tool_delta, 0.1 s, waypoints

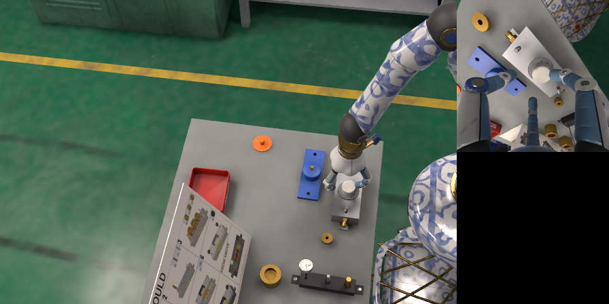R 181 1466 798, -3 100 1, 8 2 -100, 61, tips 0 -39 146, 34 20 147, -33 19 146. Base. Camera 1558, -7 85 52, 100 9 0

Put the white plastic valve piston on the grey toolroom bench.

R511510506499503499501t500501500i499500500m500499500 B500500500
